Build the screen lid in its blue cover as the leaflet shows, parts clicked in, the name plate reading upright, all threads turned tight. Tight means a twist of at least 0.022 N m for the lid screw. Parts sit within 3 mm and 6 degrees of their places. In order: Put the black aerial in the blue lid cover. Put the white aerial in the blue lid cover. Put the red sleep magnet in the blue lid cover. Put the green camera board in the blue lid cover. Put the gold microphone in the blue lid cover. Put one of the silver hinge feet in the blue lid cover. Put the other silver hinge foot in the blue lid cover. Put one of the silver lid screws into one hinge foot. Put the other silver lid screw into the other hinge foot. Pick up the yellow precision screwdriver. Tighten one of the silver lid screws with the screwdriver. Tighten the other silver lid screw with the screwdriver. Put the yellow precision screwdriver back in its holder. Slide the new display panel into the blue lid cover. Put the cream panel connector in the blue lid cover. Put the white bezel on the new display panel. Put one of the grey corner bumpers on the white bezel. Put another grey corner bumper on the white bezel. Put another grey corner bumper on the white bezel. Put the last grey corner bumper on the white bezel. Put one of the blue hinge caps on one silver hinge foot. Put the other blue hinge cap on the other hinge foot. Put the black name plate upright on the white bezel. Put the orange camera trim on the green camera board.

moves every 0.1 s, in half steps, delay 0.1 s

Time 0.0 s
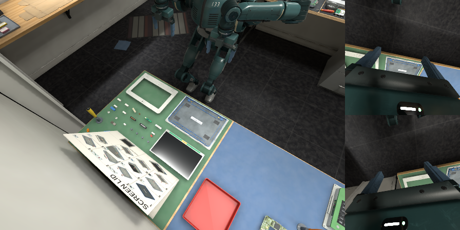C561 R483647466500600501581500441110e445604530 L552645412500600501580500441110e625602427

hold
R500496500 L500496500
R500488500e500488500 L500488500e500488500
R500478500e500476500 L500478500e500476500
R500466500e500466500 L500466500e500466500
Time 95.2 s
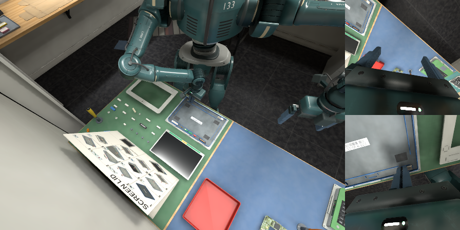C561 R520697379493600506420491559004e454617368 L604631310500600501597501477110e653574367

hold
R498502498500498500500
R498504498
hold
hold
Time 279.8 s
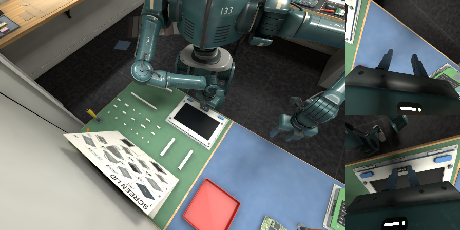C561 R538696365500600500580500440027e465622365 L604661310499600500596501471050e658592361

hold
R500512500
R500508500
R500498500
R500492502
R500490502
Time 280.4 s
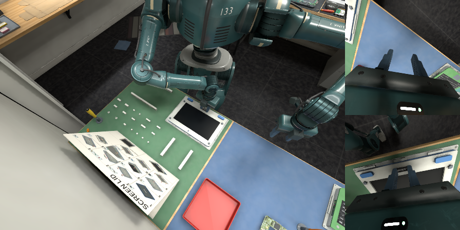C561 R538696365500600501580501440027e465622365 L604661310499600500596501471050e658592361

hold
hold
hold
R500492498
R494484499
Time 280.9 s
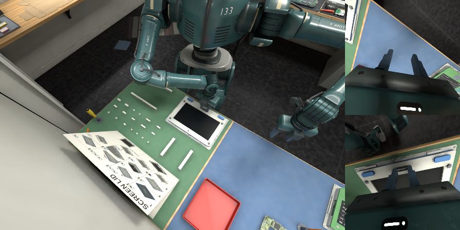C561 R538695365500600501580500440027e465622365 L604661310499600500596501471050e658592361

R465484495500502500500
R431490488500504500500
R404492482498504502500
R390490481498506502500
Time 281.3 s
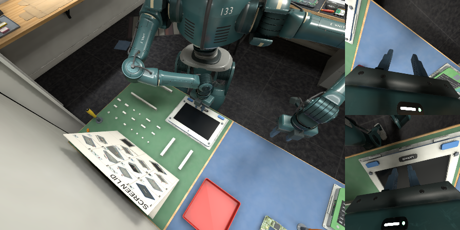C561 R530692364500600500579500439027e457619366 L604661310499600500596501471050e658592361

R384488479500506502500
R384490479500506502503
R386490479498506502500
R384490481498506502500
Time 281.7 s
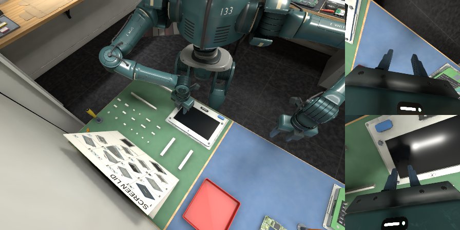C561 R503689359499600499576501436030e436612374 L604661310499600500596501471050e658592361

R382490480500506502500
R382490480500506502500
R382490480498506502500
R384490479498506502500
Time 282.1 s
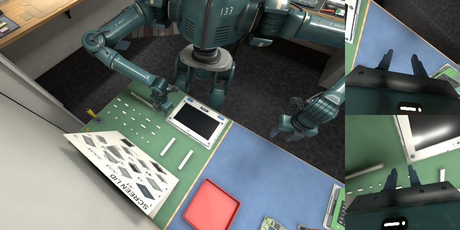C561 R478687354498600499574501432030e420605388 L604661310499600500596501471050e658592361

R384490478498506502500
R386488479498506502500e468472555
R386488479500506502500e474476550
R384488479500506502500e480486546
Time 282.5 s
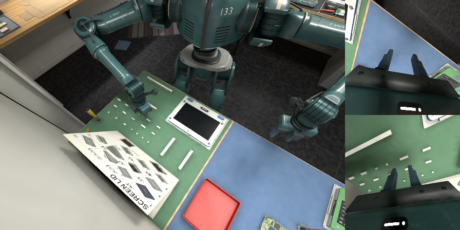C561 R453685350497600497570500429030e411600402 L604661310499600500596501471050e658592361

R384490479498506502500e483488542
R384490479498506502500
R384490479498506502500
R384488479498506502500
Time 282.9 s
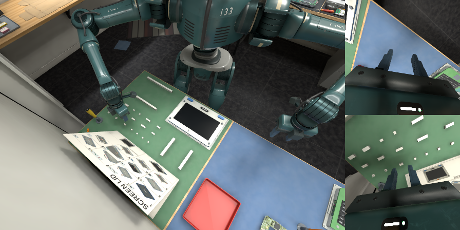C561 R428682345496600497567500426030e407597411 L604661310499600500596501471050e658592361

R388490479498504502500
R394492477498504502500
R401494472
R407496468500504502500
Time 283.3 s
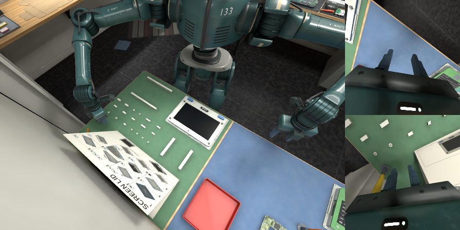C561 R407681341495600496565500424030e406598413 L604661310499600500596501471050e658592361

R411502465500506502500
R415510465498508502500
R426526478498518504500
R439542493499528506500
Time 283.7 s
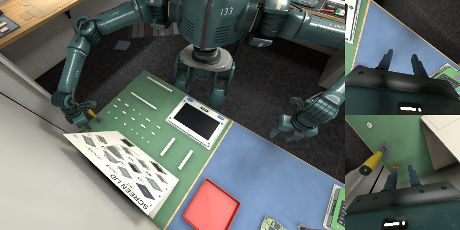C561 R385682333494600495560500420030e410601404 L604661310499600500596501471050e658592361

R454552504497532506500
R467552511495534506500
R477542512497530506500
R485530509498520504500
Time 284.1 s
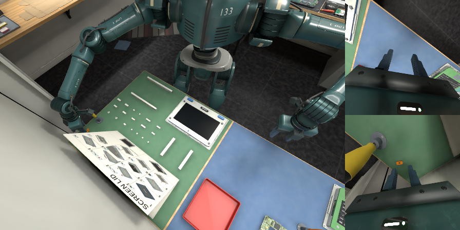C561 R376692334489599495540500408030e414608398 L604661310499600500596501471050e658592361

R492518505498510502500
hold
hold
hold
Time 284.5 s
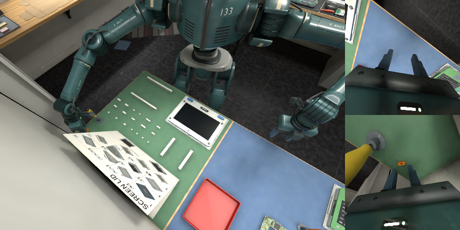C561 R374695335488599495533499406030e415610398 L604661310499600500596501471050e658592361

R500512500
R498524500
R500528500
R500522498
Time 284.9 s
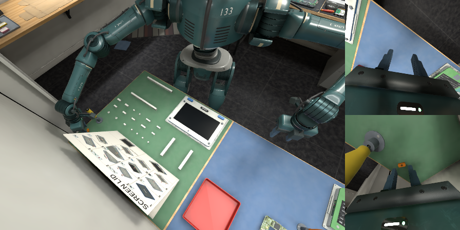C561 R374699335488599495533500406030e416612397 L604661310499600500596501471050e658592361

R500516500
R500510500
hold
hold
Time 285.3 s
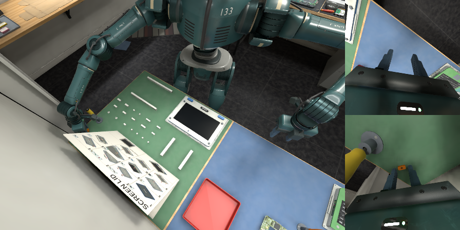C561 R374701335488599495533500406030e418615395 L604661310499600500596501471050e658592361

hold
R500500500500502500500
R500496500
hold
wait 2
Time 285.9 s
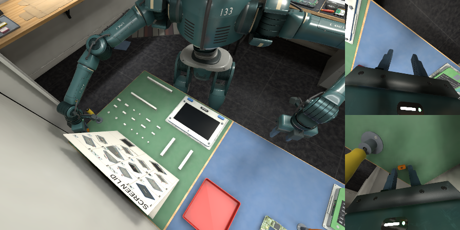C561 R374701335488599495532500405030e417614395 L604661310499600500596501471050e658592361

R500500498500500500470
hold
R502500500
hold
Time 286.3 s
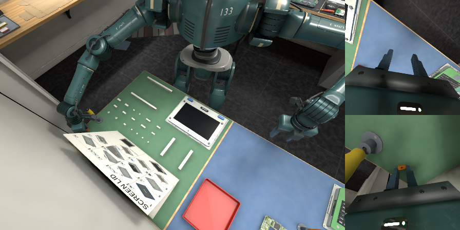C561 R374701335488599495532500405019e418614395 L604661310499600500596501471050e658592361

hold
hold
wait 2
R500490500
R502480500500498500500
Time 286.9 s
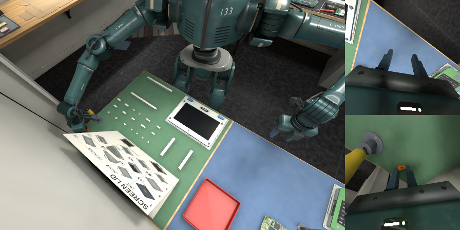C561 R374700335488599495532500405019e417614395 L604661310499600500596501471050e658592361

R508466495502490500500
R517458491504478498500
R523448488504472496500
R527444490503470494500
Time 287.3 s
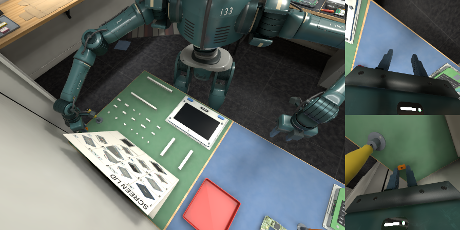C561 R377693333489599496543501410019e415610397 L604661310499600500596501471050e658592361

R538446493501468494500e483458517
R550452502502472496500e480456528
R568466518502480496500e476468544
R583482529502488498500
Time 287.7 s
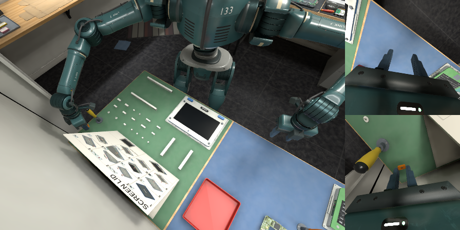C561 R386681333493600495561500421019e411601402 L604661310499600500596501471050e658592361

R591496531
R596502526500496498500
R601508514500496498500
R604510501500494500500
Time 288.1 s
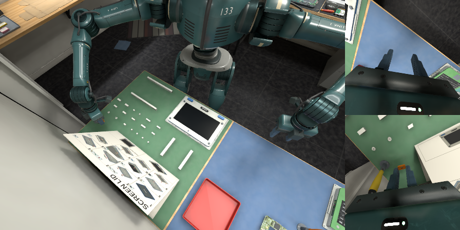C561 R406680339494600495565500424019e407597412 L604661310499600500596501471050e658592361

R610514493500494500500
R614514491498494500500e513498463
R618514490498492500500e516498455 Le500496500
R617512488498492500500e524508448
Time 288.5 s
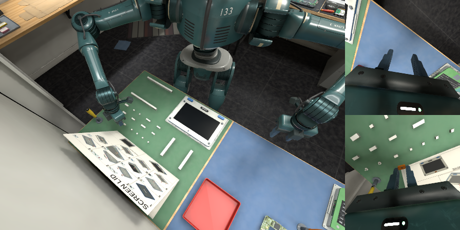C561 R430683338493600494568500427019e409598407 L604661310499600500596501471050e658592361

R615512488500492500500
R618514490500492500500
R618512490498492500500
R618512490498494500500
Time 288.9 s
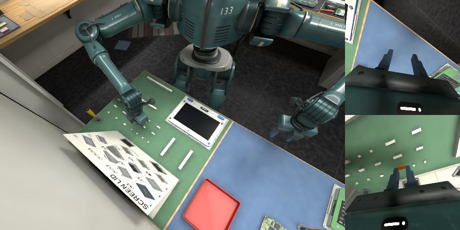C561 R455686336493600493573500431019e415600395 L604661310499600500596501471050e658591361

R618512490498494500500
R615512488498492502500
R616514490498492502500e571518434
R618512490498492500500e577518437
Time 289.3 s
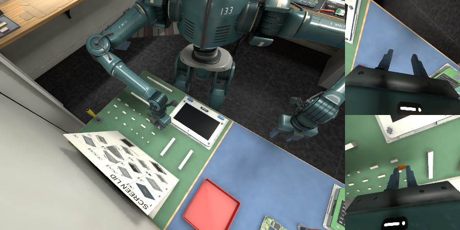C561 R481689334492599491576500435019e426604381 L604661310499600500596500471050e658591361

R612512491498494500500e578518445
R606512491498494500500
R592512492498494500500
R572510492
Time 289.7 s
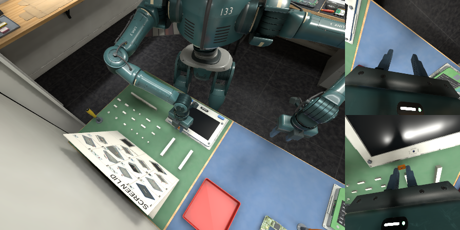C561 R504691332492599490579500439019e443608369 L604661310499600500596501471050e658592361

R546514496500498500500
R526518498500498500500
R510512499
hold
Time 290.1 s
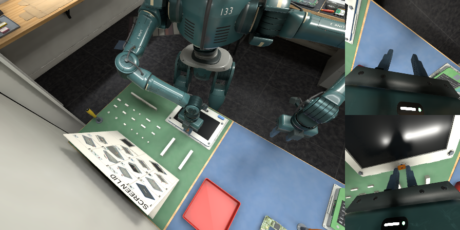C561 R513694331492599489580500440019e453612365 L604661310499600500596501471050e658592361

hold
R498502500
R496504500
R498506500
R500506500
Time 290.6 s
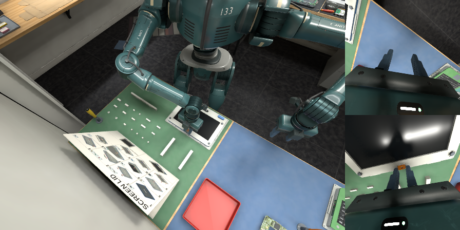C561 R513695331492599489580500440019e453612365 L604661310499600500596501471050e658592361

hold
R500504500
R500508500
R500510500
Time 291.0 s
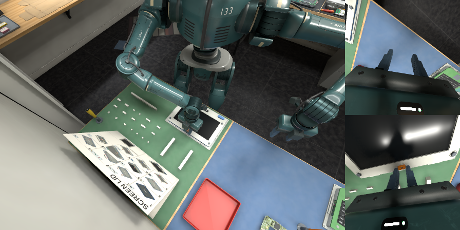C561 R513696331492599489580500440019e454613365 L604661310499600500596501471050e658592361

R500512498
R500516498
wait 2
R500512500
R500508500
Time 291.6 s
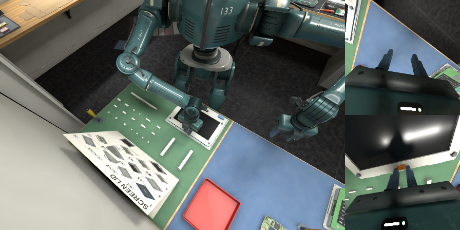C561 R513696331492599490580500440019e454613365 L604661310499600500596501471050e658592361

R500504500
R500502500500500500510
R500500500500500500505
hold
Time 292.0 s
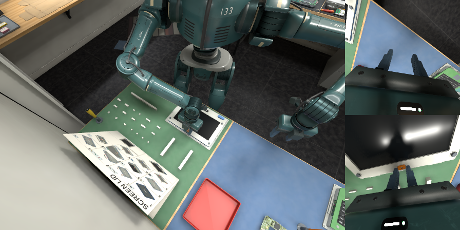C561 R513696331492599489580500440020e454613365 L604661310499600500596501471050e658592361

hold
hold
hold
R502496506511500491500
R507490509523500484500
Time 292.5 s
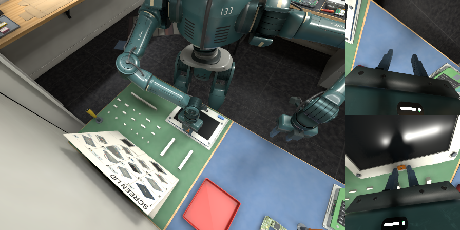C561 R513696331492599489580500440024e454613365 L604661310499600500596501471050e658592361

R507492507517500487500
hold
hold
hold
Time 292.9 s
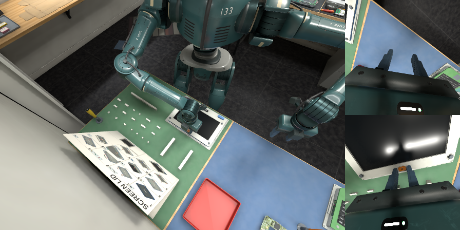C561 R514695333500600500580500440024e452614366 L604661310499600500596501471050e658592361

R500500500500500500476
hold
hold
hold
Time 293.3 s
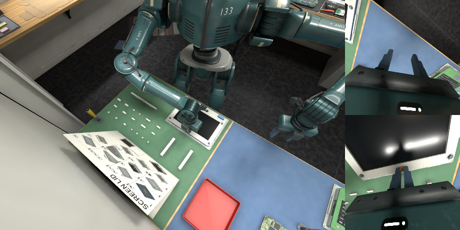C561 R514695333500600500580500440005e452614366 L604661310499600500596501471050e658592361

hold
hold
R500502500
R500504500
R500508500
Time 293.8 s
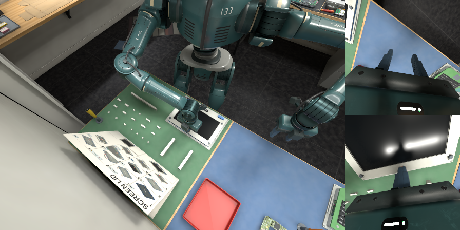C561 R514695333500600500580500440000e452614366 L604661310499600500596501471050e658592361

R500512500
R500512500
R500518500
R500520500
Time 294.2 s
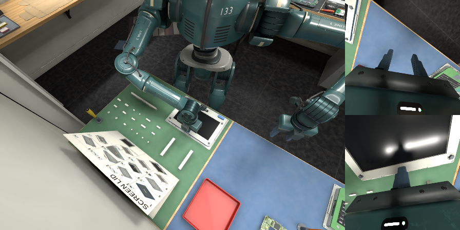C561 R514696333500600500580500440000e452614366 L604660310499600500596501471050e658592361

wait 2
R500514500
R500508500
R500500500
R500492500
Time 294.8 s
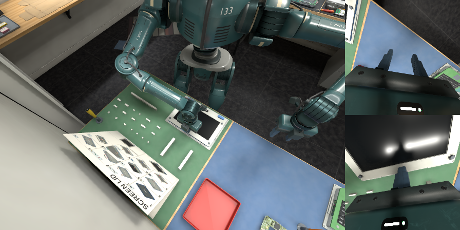C561 R514696333500600500580500440000e452614366 L604661310499600500596501471050e658592361

R500490500500500500500
hold
hold
R500500500
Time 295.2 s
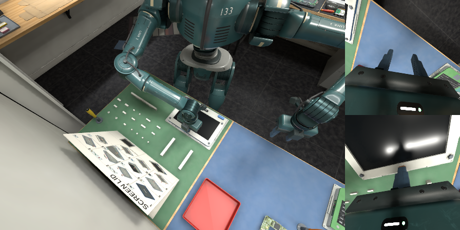C561 R514695333500600500580500440000e452614366 L604661310499600500596501471050e658592361

R500498500
R500492500
R498480502
R489462509
R476446520500500500540
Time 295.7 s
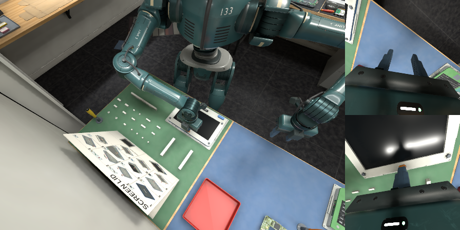C561 R514692333500600500580500440000e451612366 L604661310499600500596501471050e658592361

R453450542500500500540
R433460562502500500540
R422466573502500500540
R420468575500500500540
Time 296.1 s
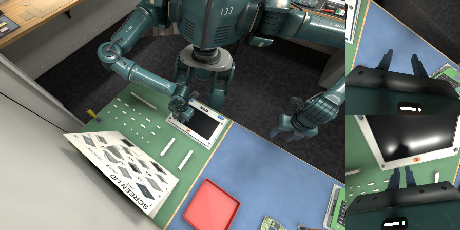C561 R503681343500600500580500440021e439606371 L604661310499600500596501471050e658592361

R422468573500500500540
R422470573502500502536
R423472569
R429474564
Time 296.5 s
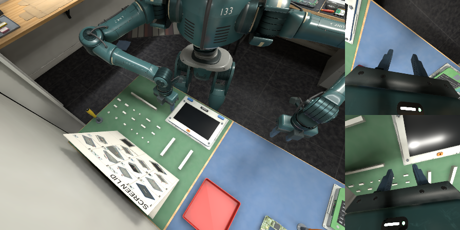C561 R488675357500600500580500440052e421600386 L604661310499600500596501471050e658592361

R440478555
R453482544e463480565
R466486531
R476490520
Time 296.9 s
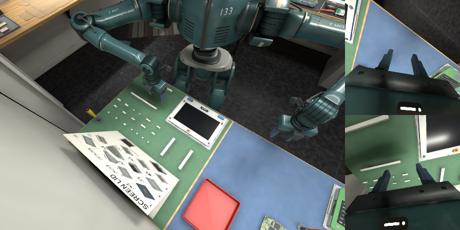C561 R474670370500600500580500440070e410596403 L604661310499600500596501471050e658592361

R487496511
hold
hold
hold
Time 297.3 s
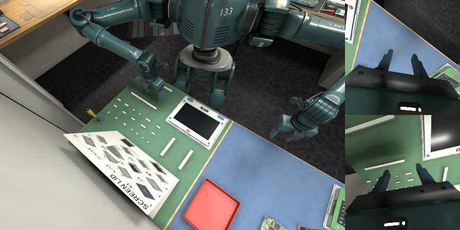C561 R471669372500600501580500440070e408595408 L604661310499600500596501471050e658592361

hold
hold
hold
hold
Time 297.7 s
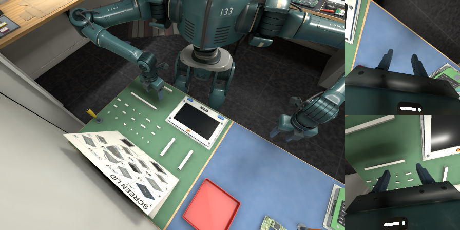C561 R471669372500600501580501440070e408595407 L604661310499600500596501471050e658592361

hold
hold
hold
hold
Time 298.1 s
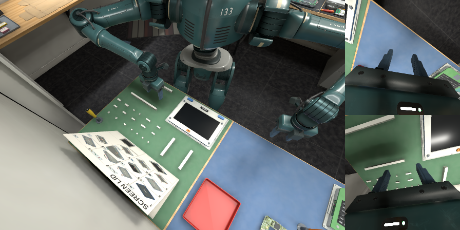C561 R471669372500600501580501440070e408595407 L604661310499600500596501471050e658592361

done
